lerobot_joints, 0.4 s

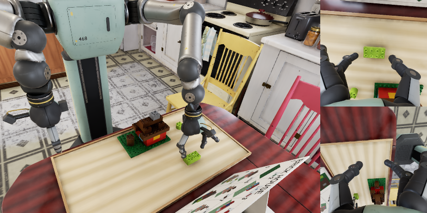R joints 125 44 -127 108 -72 19 -32, 517 -280 929, 0 -1 -100, -100 0 0, 52, tips 0 -36 144, 23 102 129, 0 34 146, -23 102 129. L joints 102 15 -125 70 -57 10 -123, 698 149 822, 23 2 -97, -1 -100 -2, 74, tips 0 47 145, 23 -102 129, 0 -45 146, -23 -101 131. Torso joints 659. Base. Camera 1050 -279 1411, -65 47 -60, 55 83 7
{"right_j1.pos": 125.0, "right_j2.pos": 44.3, "right_j3.pos": -127.5, "right_j4.pos": 107.6, "right_j5.pos": -71.7, "right_j6.pos": 19.2, "right_j7.pos": -31.9, "right_grip.pos": 41, "right_thumb_x.pos": 0.0, "right_thumb_y.pos": -36.1, "right_thumb_z.pos": 144.4, "right_index_x.pos": 23.0, "right_index_y.pos": 102.2, "right_index_z.pos": 128.9, "right_middle_x.pos": 0.0, "right_middle_y.pos": 33.7, "right_middle_z.pos": 146.4, "right_ring_x.pos": -23.0, "right_ring_y.pos": 102.4, "right_ring_z.pos": 128.8, "left_j1.pos": 102.3, "left_j2.pos": 15.1, "left_j3.pos": -125.4, "left_j4.pos": 69.6, "left_j5.pos": -56.6, "left_j6.pos": 10.2, "left_j7.pos": -122.8, "left_grip.pos": 59, "left_thumb_x.pos": 0.0, "left_thumb_y.pos": 46.9, "left_thumb_z.pos": 144.7, "left_index_x.pos": 23.0, "left_index_y.pos": -102.4, "left_index_z.pos": 129.0, "left_middle_x.pos": 0.0, "left_middle_y.pos": -45.2, "left_middle_z.pos": 146.3, "left_ring_x.pos": -23.0, "left_ring_y.pos": -100.7, "left_ring_z.pos": 130.9, "t1.pos": 658.6, "forward.pos": 0.0, "left.pos": 0.0, "turn_left.pos": 0.0}

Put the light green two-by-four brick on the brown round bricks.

{"right_j1.pos": 125.0, "right_j2.pos": 44.2, "right_j3.pos": -127.5, "right_j4.pos": 107.6, "right_j5.pos": -71.7, "right_j6.pos": 19.2, "right_j7.pos": -31.9, "right_grip.pos": 42, "right_thumb_x.pos": 0.0, "right_thumb_y.pos": -36.8, "right_thumb_z.pos": 144.6, "right_index_x.pos": 23.0, "right_index_y.pos": 102.1, "right_index_z.pos": 129.2, "right_middle_x.pos": 0.0, "right_middle_y.pos": 33.3, "right_middle_z.pos": 146.3, "right_ring_x.pos": -23.0, "right_ring_y.pos": 101.9, "right_ring_z.pos": 129.0, "left_j1.pos": 101.6, "left_j2.pos": 15.1, "left_j3.pos": -125.6, "left_j4.pos": 69.5, "left_j5.pos": -55.9, "left_j6.pos": 9.5, "left_j7.pos": -122.5, "left_grip.pos": 59, "left_thumb_x.pos": 0.0, "left_thumb_y.pos": 47.3, "left_thumb_z.pos": 144.7, "left_index_x.pos": 23.0, "left_index_y.pos": -102.1, "left_index_z.pos": 129.2, "left_middle_x.pos": 0.0, "left_middle_y.pos": -45.0, "left_middle_z.pos": 146.5, "left_ring_x.pos": -23.0, "left_ring_y.pos": -103.3, "left_ring_z.pos": 128.4, "t1.pos": 658.7, "forward.pos": 0.0, "left.pos": 0.1, "turn_left.pos": 0.0}
